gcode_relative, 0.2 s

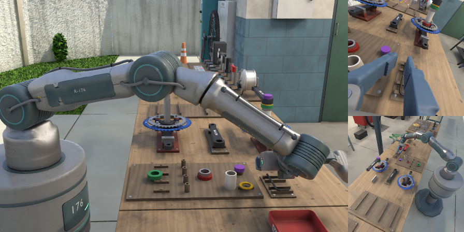R 703 132 63, -27 83 -49, 95 31 0, 22. Base. Camera 680 -838 513, -24 92 -32, 97 26 0

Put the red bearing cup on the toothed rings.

G91 G1 X-37.7 Y0.9 Z4.5 A-12.5 B-5.1 C4.0 S52.8
